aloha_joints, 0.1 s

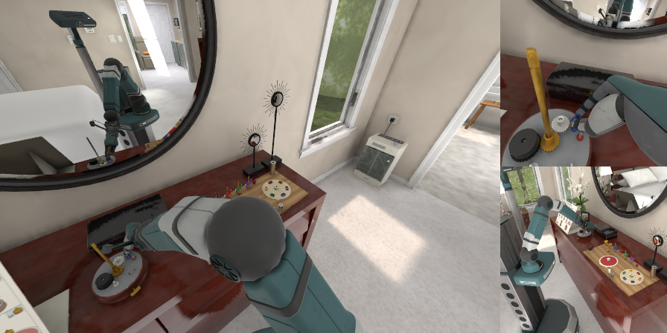R joints -61 31 103 -1 47, 349 588 83, -23 49 -84, 91 42 0, 2, tips 16 34 125, 16 56 126, 7 45 63. Torso joints 489. Base. Camera 27 174 675, 80 0 -60, 0 -100 0
[-1.061, 0.533, 1.792, -0.017, 0.822, 0.02, 0.016, 0.034, 0.125, 0.016, 0.056, 0.126, 0.007, 0.045, 0.063, 0.489, 0.000, 0.000, 0.000]

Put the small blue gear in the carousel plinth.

[-1.062, 0.536, 1.793, -0.028, 0.826, 0.00, 0.017, 0.046, 0.121, 0.017, 0.044, 0.122, 0.007, 0.045, 0.063, 0.489, 0.000, 0.000, 0.001]
